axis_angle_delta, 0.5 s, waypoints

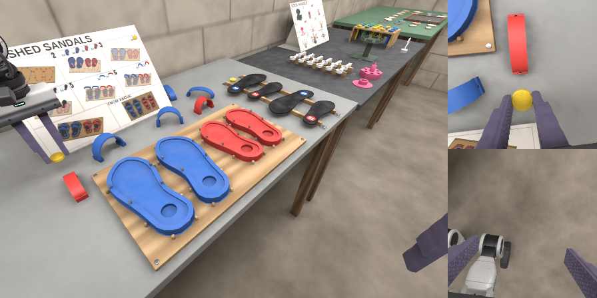R 339 -270 120, 0 0 -100, 0 -100 0, 128. L 424 541 64, 1 0 -100, -89 46 -1, 30. Base. Camera 151 22 435, 72 20 -66, 26 -96 0

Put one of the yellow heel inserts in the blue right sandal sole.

right position: 0.0 0.0 0.0; rotation: 0.35 0.93 -0.05 0.1
left position: 0.9 -13.1 2.4; rotation: -0.01 0.02 1.00 27.6; gripper: 0.0
base: 0.0 0.0 0.0
